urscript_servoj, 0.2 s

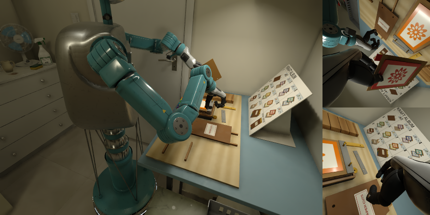R joints 43 29 -42 112 21 -92 46, 517 -160 112, 0 0 -100, 100 -1 0, 13, tips 17 27 107, 18 67 108, 6 43 74. L joints 78 26 -72 124 30 -77 -33, 511 16 274, 91 15 -39, 0 93 36, 0, tips 15 -41 124, 21 -53 125, 5 -53 126. Torso joints 328. Base. Camera 111 -770 540, 18 83 -52, 98 -22 -1
servoj([0.7559, 0.5017, -0.7312, 1.9497, 0.3646, -1.6029, 0.8110]) # right
rq_move(220) # right
set_thumb([0.017, 0.027, 0.107]) # right
set_index([0.018, 0.067, 0.108]) # right
set_middle([0.006, 0.043, 0.074]) # right
servoj([1.3560, 0.4558, -1.2639, 2.1606, 0.5283, -1.3442, -0.5780]) # left
rq_move(255) # left
set_thumb([0.015, -0.041, 0.124]) # left
set_index([0.021, -0.053, 0.125]) # left
set_middle([0.005, -0.053, 0.126]) # left
set_torso([0.328])
set_base([0.000, 0.000, 0.0000])

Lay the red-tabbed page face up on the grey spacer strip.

servoj([0.7564, 0.5009, -0.7320, 1.9494, 0.3631, -1.6041, 0.8121]) # right
set_index([0.018, 0.066, 0.108]) # right
servoj([1.3599, 0.5864, -1.3593, 2.2383, 0.5386, -1.1602, -0.8398]) # left
rq_move(254) # left
set_thumb([0.020, -0.081, 0.101]) # left
set_index([0.019, -0.028, 0.111]) # left
set_middle([0.005, -0.037, 0.117]) # left
